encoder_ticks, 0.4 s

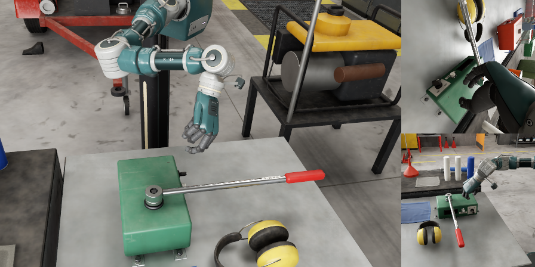R joints 54 77 -41 91 49 -103 24, 442 -556 1074, -51 -25 -82, 77 -55 -31, 28, tips 15 25 124, 24 69 125, 7 68 125, -10 40 66, -21 40 59. Torso joints 749. Camera 840 -1214 1660, -39 71 -59, 85 53 7
2657,2919,1577,3087,2600,873,2317,28,15,25,124,24,69,125,7,68,125,-10,40,66,-21,40,59,749

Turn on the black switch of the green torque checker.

2679,2804,1491,3044,2490,778,2220,28,15,26,124,23,69,125,7,68,125,-10,40,66,-21,40,59,749
